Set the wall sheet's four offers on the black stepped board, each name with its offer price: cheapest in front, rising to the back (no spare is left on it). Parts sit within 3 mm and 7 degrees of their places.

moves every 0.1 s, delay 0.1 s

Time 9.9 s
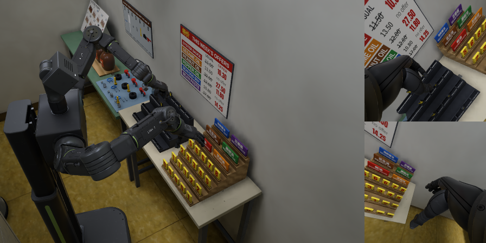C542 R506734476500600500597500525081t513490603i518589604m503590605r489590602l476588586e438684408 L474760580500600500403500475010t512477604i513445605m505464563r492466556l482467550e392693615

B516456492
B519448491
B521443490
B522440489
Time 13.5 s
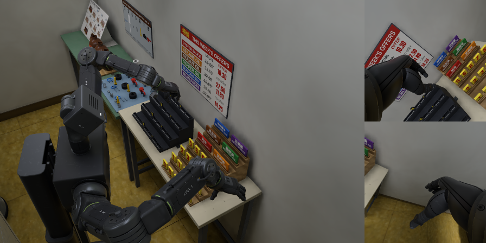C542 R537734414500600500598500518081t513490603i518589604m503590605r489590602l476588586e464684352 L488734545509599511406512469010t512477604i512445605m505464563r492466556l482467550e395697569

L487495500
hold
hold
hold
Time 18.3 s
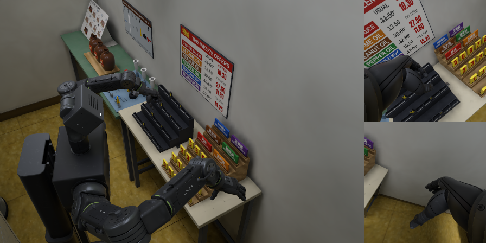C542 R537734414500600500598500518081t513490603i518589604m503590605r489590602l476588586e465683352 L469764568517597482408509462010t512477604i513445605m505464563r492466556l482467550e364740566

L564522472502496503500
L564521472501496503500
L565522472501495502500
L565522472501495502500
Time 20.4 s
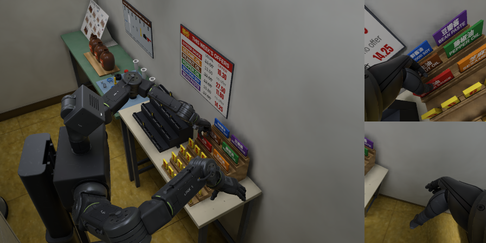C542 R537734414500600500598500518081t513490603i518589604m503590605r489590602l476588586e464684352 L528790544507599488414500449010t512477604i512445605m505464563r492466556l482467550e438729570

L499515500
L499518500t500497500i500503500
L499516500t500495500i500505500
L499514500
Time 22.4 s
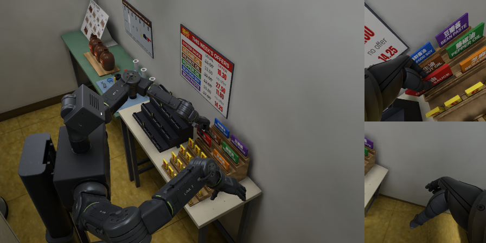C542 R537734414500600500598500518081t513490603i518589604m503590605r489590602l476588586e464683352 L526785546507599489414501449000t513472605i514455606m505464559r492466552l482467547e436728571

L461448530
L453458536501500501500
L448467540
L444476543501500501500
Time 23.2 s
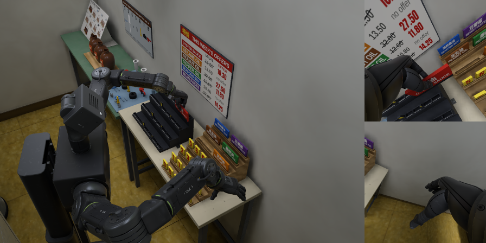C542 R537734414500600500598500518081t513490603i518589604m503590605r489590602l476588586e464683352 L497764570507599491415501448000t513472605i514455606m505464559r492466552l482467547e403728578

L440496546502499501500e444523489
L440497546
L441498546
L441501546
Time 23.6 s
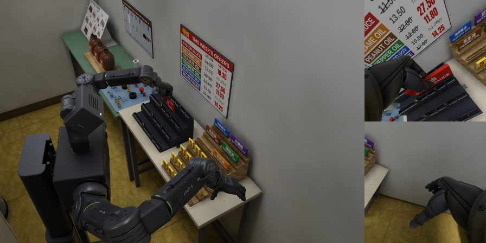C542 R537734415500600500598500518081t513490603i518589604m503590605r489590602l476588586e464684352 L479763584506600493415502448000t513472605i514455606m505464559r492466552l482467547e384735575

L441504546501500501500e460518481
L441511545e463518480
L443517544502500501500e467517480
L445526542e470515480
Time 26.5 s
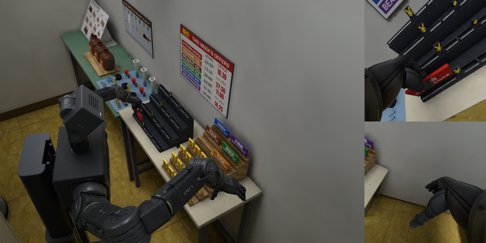C542 R537734415500600500598500518081t513490603i518589604m503590605r489590602l476588586e465684352 L434815620506600495415502447000t513472605i514455606m505464559r492466552l482467547e361755560

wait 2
L500499499499500502500
L501499500499499505500
L501500500498499506500
L501501500
L500502500
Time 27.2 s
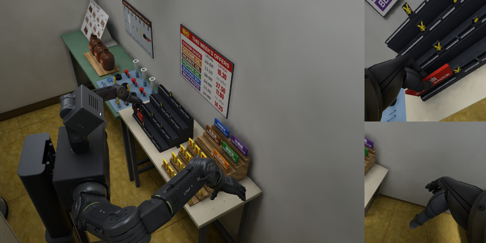C542 R537734415500600500598500518081t513490603i518589604m503590605r489590602l476588586e465684352 L435815620501600494415498447000t513472605i514455606m505464559r492466552l482467547e362754561

L499502499
L499503499
L500503498
L500504498
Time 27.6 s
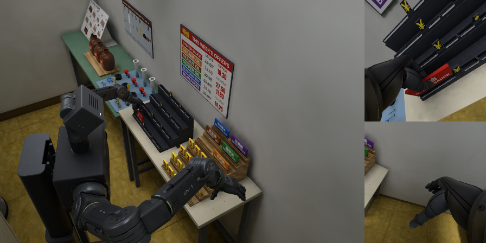C542 R537734415500600500598500518081t513490603i518589604m503590605r489590602l476588586e465684352 L435816621500600493416496446000t513472605i514455606m505464559r492466552l482467547e363753562

L500504498499500499500
L500504499
L499504499498500498500
L499504500497500498500
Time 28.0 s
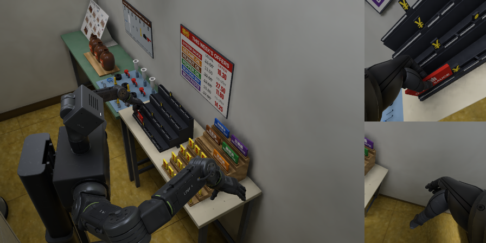C542 R537734415500600500598500518081t513490603i518589604m503590605r489590602l476588586e465684352 L435818620501600492416496446000t513472605i514455606m505464559r492466552l482467547e363754562

L498504501497500498500
L498504501497500498500
L498504501
L498504501498500499500
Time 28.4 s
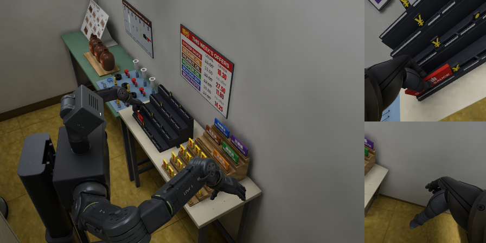C542 R537734415500600500598500518081t513490603i518589604m503590605r489590602l476588586e465684352 L435820621503599489416496447000t513472605i514455606m505464559r492466552l482467547e364755562

L499502500
hold
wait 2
Lt500497499i500500499
L499498499t501500500
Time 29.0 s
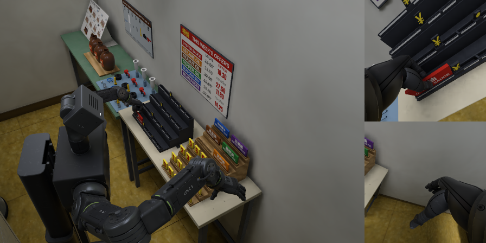C542 R537734415500600500598500518081t513490603i518589604m503590605r489590602l476588586e465684352 L434821621503599487415496447000t513472605i514455606m505464559r492466552l482467547e365756562

Lt500501500i500499500
Lt500502500i500498501
Lt500502500i499496501
Lt500502500i499495501
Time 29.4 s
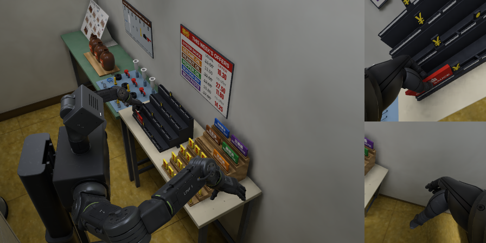C542 R537734415500600500598500518081t513490603i518589604m503590605r489590602l476588586e465684352 L434820621503599487415496447003t513475605i514455606m505464559r492466552l482467547e365756562

Lt500506500i499489500m500500501r500500501l500500501
Lt500504499i499491499m500500502r500500502
Lt500501499
Li500497499m500500502r500500502l500500501
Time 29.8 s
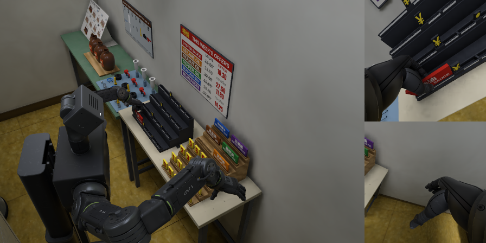C542 R537734415500600500598500518081t513490603i518589604m503590605r489590602l476588586e465684352 L434820621503599487415496447012t512479605i513446606m505464561r492466554l482467548e365756562

L500498499t500498500l501500501
L500492499501500500500
L500484498l501500501
L503475493502501500500l500500501
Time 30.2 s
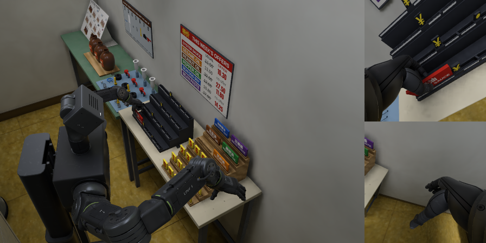C542 R537734415500600500598500518081t513490603i518589604m503590605r489590602l476588586e465684352 L435819621503599488415496447011t513477605i513444605m505464562r492466555l482467549e365756562

L507468486502501501500e489491496
L515468473502501501500
L524472460502500501500
L531480448502500500500e491492496
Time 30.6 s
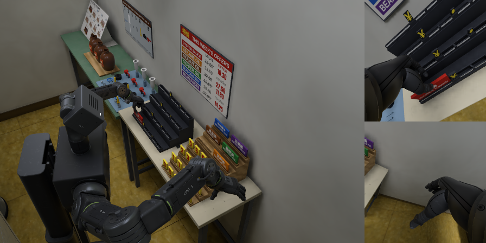C542 R537734415500600500598500518081t513490603i518589604m503590605r489590602l476588586e465684352 L437810616502599490415497447010t513477605i513444605m505464562r492466555l482467550e362753561

L536487441502501500500e496496498
L538492437502501500500e501501500
L539494435502501500500e506502504
L539495435502501500500e512502508
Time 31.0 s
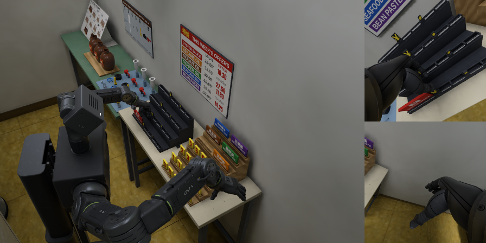C542 R537734415500600500598500518081t513490603i518589604m503590605r489590602l476588586e465684353 L449806598501600493415497448010t513477605i513444605m505464562r492466555l482467550e360751560

L539495435502501500500e519497514
L539495436502500500500e527485522
L539495436502500500500e539471530
L539496436502500500500e552463534
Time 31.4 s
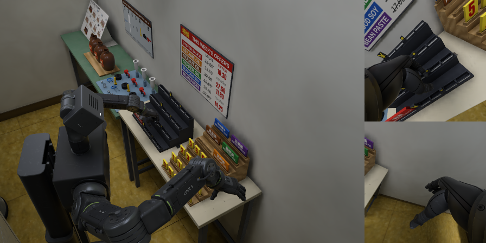C542 R537734414500600500598500518081t513490603i518589604m503590605r489590602l476588586e465684352 L461805578501600496415498448010t513477605i513444605m505464562r492466555l482467550e365750564

L539496435e565460534
L539497435501501500500e577463529
L538497435501501500500e585469522
Re500501499 L538497436e589479513
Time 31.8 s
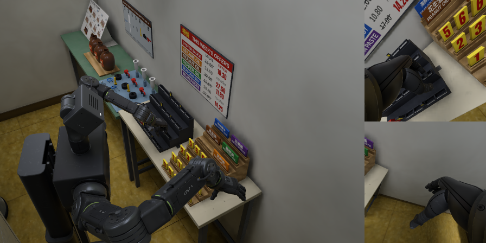C542 R537734415500600500598500518081t513490603i518589604m503590605r489590602l476588586e465684352 L474804558500600498414499448010t513477605i513444605m505464562r492466555l482467550e384738575

L536499439502501500500
L531503445
L525506455
L517509468
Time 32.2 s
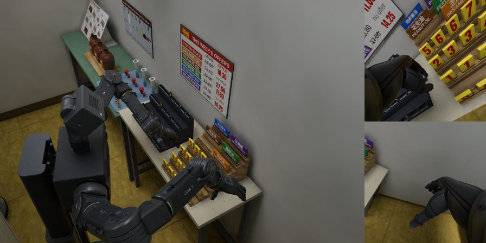C542 R537734414500600500598500518081t513490603i518589604m503590605r489590602l476588586e465684352 L485804540500600501414500449010t513477605i513444605m505464562r492466555l482467550e411732578

L510510480
L505510489
L502508495
hold
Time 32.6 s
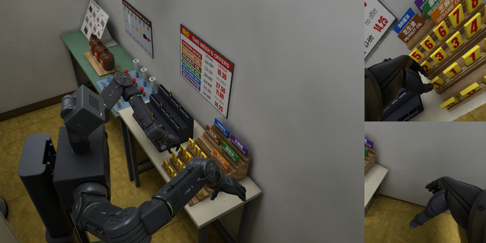C542 R537734414500600500598500518081t513490603i518589604m503590605r489590602l476588586e464684352 L489808533500600500414500449010t513477605i513444605m505464562r492466555l482467550e423733576

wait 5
L499500500
L499500501
hold
hold
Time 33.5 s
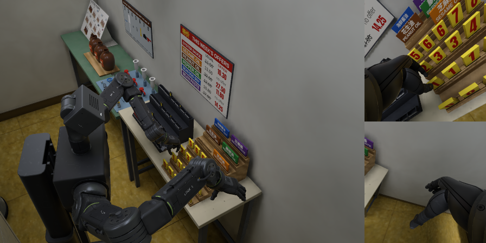C542 R537734414500600500598500518081t513490603i518589604m503590605r489590602l476588586e464684352 L489809533500600500414500449010t513477605i513444605m505464562r492466555l482467550e424734575

hold
L499504500
L498509500
L498514500
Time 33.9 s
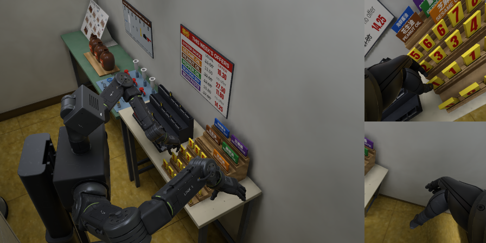C542 R537734414500600500598500518081t513490603i518589604m503590605r489590602l476588586e464684352 L489809534500600500414500449010t513477605i513444605m505464562r492466555l482467550e424734575

L499516499t500497500i500502500
L499516499t500495500i500504500
L499513500t500495500i500504500
L499509500t500495500i500505500e506501498
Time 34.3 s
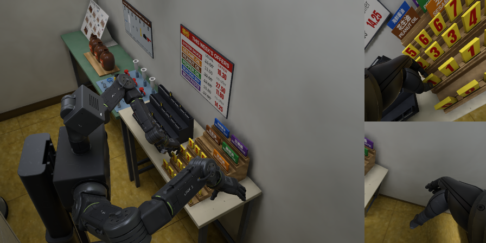C542 R537734414500600500598500518081t513490603i518589604m503590605r489590602l476588586e464684352 L489814534500600500414500449006t513474605i513446605m505464562r492466555l482467550e426736575

Lt500495500i500505500
Lt500495500i501505500
Lt500495500i501505500
Lt500498499i500502499
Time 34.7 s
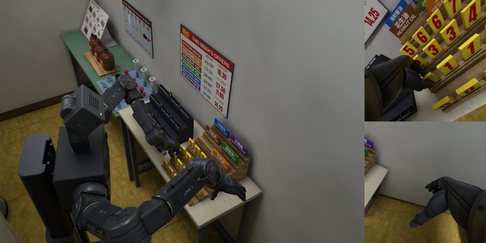C542 R537734414500600500598500518081t513490603i518589604m503590605r489590602l476588586e464684352 L489816534500600500414500449000t513469605i513451606m505464562r492466555l482467550e427736574

Lt500497498i500504498m500500499r500500499l500500499
Lm500500498r500500498l500500498
Lt501494499i501505499m500500497
L499498499r500499498
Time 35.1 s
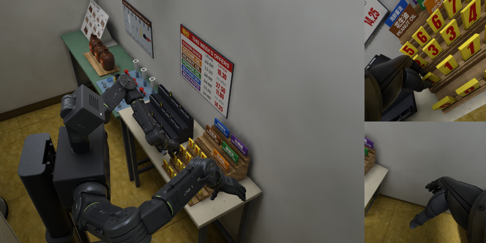C542 R537734414500600500598500518081t513490603i518589604m503590605r489590602l476588586e464684352 L489816534500600500414500449000t513469604i513452605m506464561r492466554l482467549e427736574

L499492499
L498485500
L497474503500499499500
L493466508
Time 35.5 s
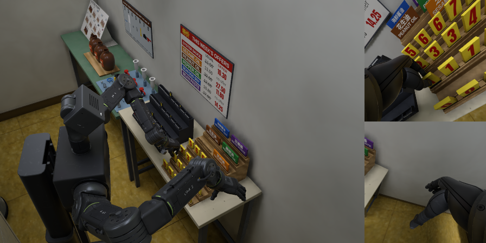C542 R537734414500600500598500518081t513490603i518589604m503590605r489590602l476588586e464684352 L489814534500600500414500449000t513468605i514451606m506464559r492466552l482467548e426735575

L486465520
L478470532
L469481544
L463491553
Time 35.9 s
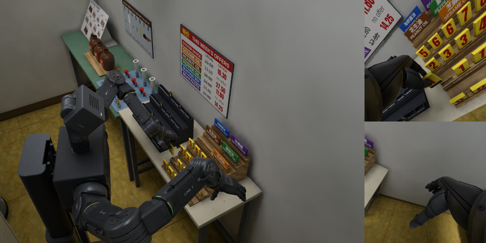C542 R537734414500600500598500518081t513490603i518589604m503590605r489590602l476588586e464684352 L485803540501600500414500448000t513468605i514451606m506464559r492466552l482467548e415733577

L460500558501499499500
L459506561e420511486
L458510561
L458511561
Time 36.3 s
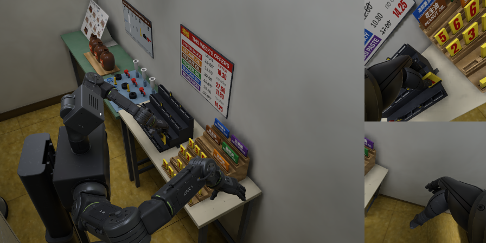C542 R537734414500600500598500518081t513490603i518589604m503590605r489590602l476588586e465684352 L473803559501600500415501448000t513468605i514451606m506464559r492466552l482467548e389734576

L457511561
L458511562501499499500
L459511560e466494483
L461511557e476493487
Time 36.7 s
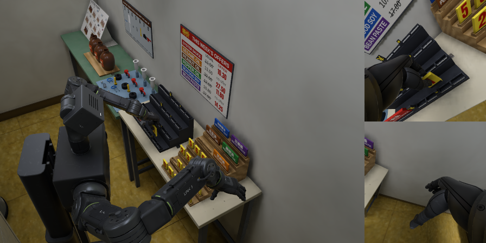C542 R537734414500600500598500518081t513490603i518589604m503590605r489590602l476588586e465684352 L460807578502600500415501448000t513468605i514451606m506464559r492466552l482467548e370736570

L466513549e486493492
L472514540e493494496
L481514527e498497499
L487514517
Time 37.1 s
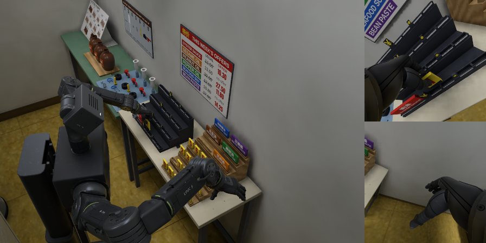C542 R537734415500600500598500518081t513490603i518589604m503590605r489590602l476588586e465684352 L450812594502600501415502447000t513468605i514451606m506464559r492466552l482467548e364733567

L493511508
L496508504
L498505501
L499502500
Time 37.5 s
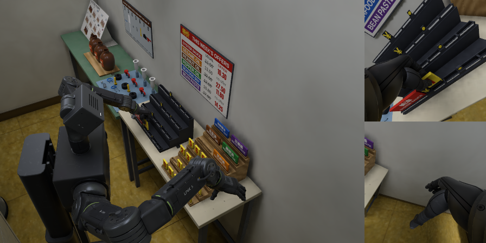C542 R537734415500600500598500518081t513490603i518589604m503590605r489590602l476588586e465684352 L447815597502600501415502447000t513468605i514451606m506464559r492466552l482467548e365733567

hold
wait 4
L500499498
hold
hold
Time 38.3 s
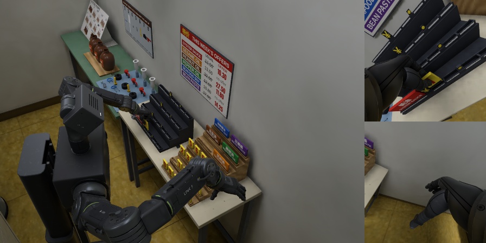C542 R537734415500600500598500518081t513490603i518589604m503590605r489590602l476588586e465684352 L447816597502600501415502447000t513468605i514451606m506464559r492466552l482467548e365734567

L499499499
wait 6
L499500500
L499502500
L499503500
L499505500
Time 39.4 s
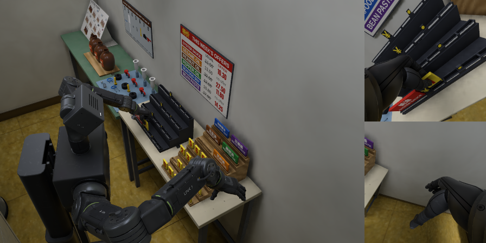C542 R537734415500600500598500518081t513490603i518589604m503590605r489590602l476588586e465684352 L447816597502600501415502447000t513468605i514451606m506464559r492466552l482467548e365734567

L499505499
L499506499
L499506499
L499506499
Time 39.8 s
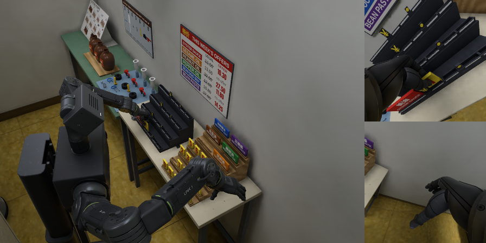C542 R537734415500600500598500518081t513490603i518589604m503590605r489590602l476588586e465684352 L447818597502600501415502447000t513468605i514451606m506464559r492466552l482467548e366734567

L499506499
L499504499
hold
hold
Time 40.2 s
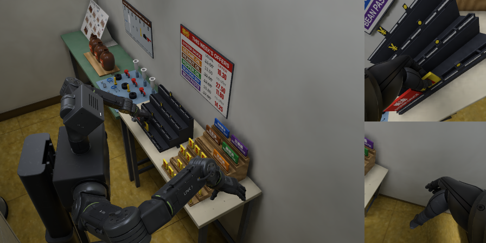C542 R537734415500600500598500518081t513490603i518589604m503590605r489590602l476588586e465684352 L447820597502600501415502447000t513468605i514451606m506464559r492466552l482467548e366735568

L500500499
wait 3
L499499499t501498499i500503499
L499498499t501500500i500500501
Lt500501500i500499500
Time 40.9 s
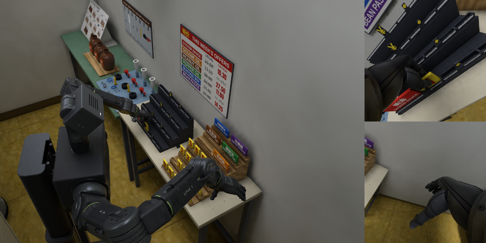C542 R537734414500600500598500518081t513490603i518589604m503590605r489590602l476588586e465684352 L447821597502600501415502447000t513468605i513451606m506464559r492466552l482467548e367735568

Lt500502500i500498500
Lt500502500i500498499
Lt500503500i500497500
Lt500508500i500493500m500500501r500500501l500500501
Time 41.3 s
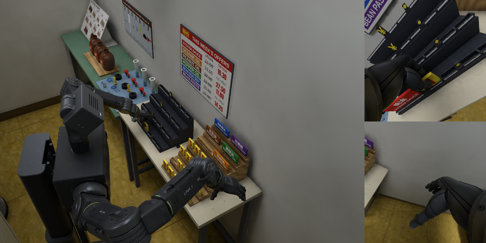C542 R537734415500600500598500518081t513490603i518589604m503590605r489590602l476588586e465684352 L447820597502600501415502447001t513470605i513450606m506464559r492466552l482467548e366735568

Lt500506500i500495500m500500502r500500502
Li499497499
Lm500500502l501500501
L499498500r500500501
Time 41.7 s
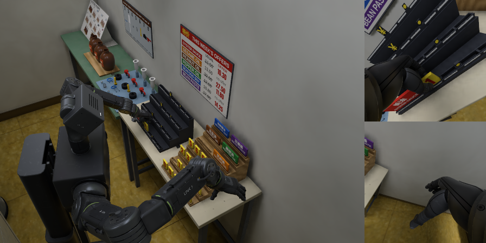C542 R537734415500600500598500518081t513490603i518589604m503590605r489590602l476588586e465684352 L447820597502600501415502447010t513477605i513444606m506464561r492466554l482467549e366735568

L499492499
L500486498r500501501l500500501
L503478492
L506474484
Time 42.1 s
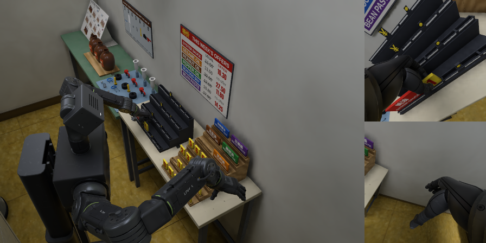C542 R537734415500600500598500518081t513490603i518589604m503590605r489590602l476588586e465684352 L447818597502600501415502447010t513477605i513444605m506464562r492466555l482467550e366735568

L513476469
L519481455500501501500e497508498
L524486444
L527490437
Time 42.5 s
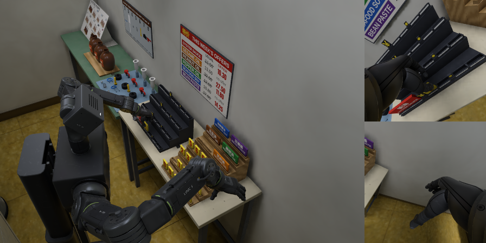C542 R537734414500600500598500518081t513490603i518589604m503590605r489590602l476588586e465684352 L452811587501600501415502447010t513477605i513444605m506464562r492466555l482467550e364734566

L528492434
L529493433499501500500e536499519
L528493433e549494522
L528494432e562491524
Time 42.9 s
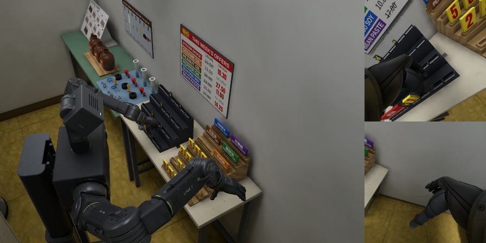C542 R537734414500600500598500518081t513490603i518589604m503590605r489590602l476588586e465684352 L461809567501600501415501448010t513477605i513444605m506464562r492466555l482467550e370737570

L529494432
L529495431
L528498433499501500500
L525502437
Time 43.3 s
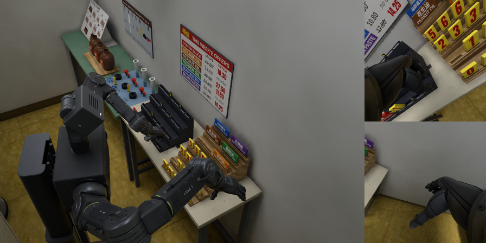C542 R537734414500600500598500518081t513490603i518589604m503590605r489590602l476588586e465684352 L470807546501600501415501448010t513477605i513444605m506464562r492466555l482467550e391735577

L521509447
L516514459
L510516473
L506515484
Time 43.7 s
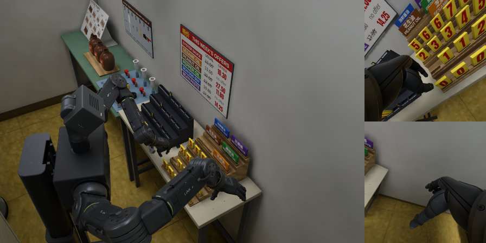C542 R537734414500600500598500518081t513490603i518589604m503590605r489590602l476588586e465684352 L477810530500600500414501449010t513477605i513444605m506464562r492466555l482467550e416736577

L502512492
L500509496
hold
hold
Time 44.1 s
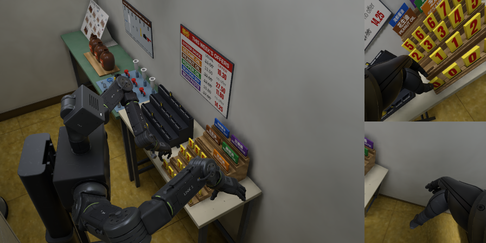C542 R537734414500600500598500518081t513490603i518589604m503590605r489590602l476588586e464684352 L478814527501600500414501449010t513477605i513444605m506464562r492466555l482467550e423739575

L499501500
hold
hold
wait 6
L499504500
